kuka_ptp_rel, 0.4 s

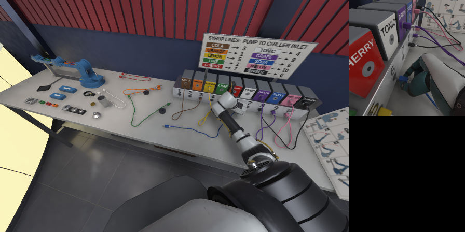R joints 9 42 83 -8 -91 138, 401 -655 39, 43 -39 -81, -67 -75 0, 4, tips 17 32 124, 16 56 126, 7 46 62, -10 44 56, -22 42 51. Torso joints 353. Base. Head -25 48. Camera 78 -39 600, 58 -28 -76, -42 -91 1

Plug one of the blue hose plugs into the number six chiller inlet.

PTP_REL {A1 1.54, A2 -0.48, A3 -1.99, A4 -0.61, A5 0.97, A6 -0.82}
GRIP(0.0)
SET_thumb({thumb_x -1.0, thumb_y 1.2, thumb_z 0.1})
